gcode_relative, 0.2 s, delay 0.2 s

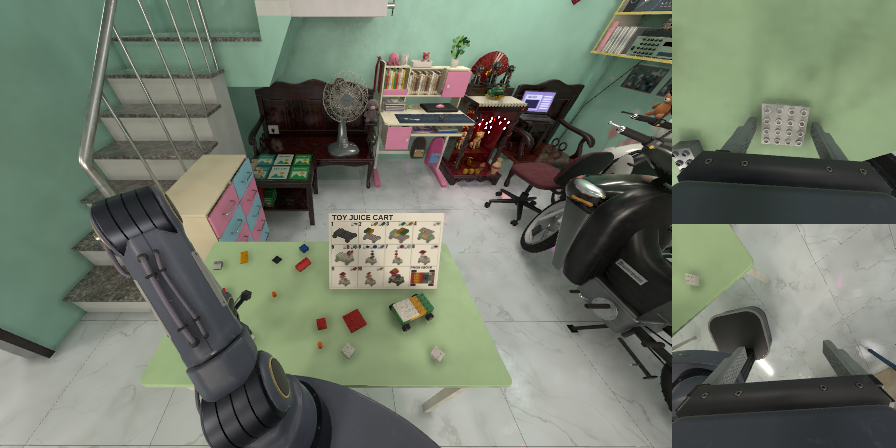R 220 -440 1016, 0 1 -100, -10 -99 -1, 110. L 179 431 734, 0 0 -100, -8 -100 0, 78. Base. Camera 47 34 1505, 67 30 -68, 40 -91 0

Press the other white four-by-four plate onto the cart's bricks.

T2 G91 G1 X0.2 Y0.1 Z-0.6 A0.0 B0.0 C0.0 S51.9
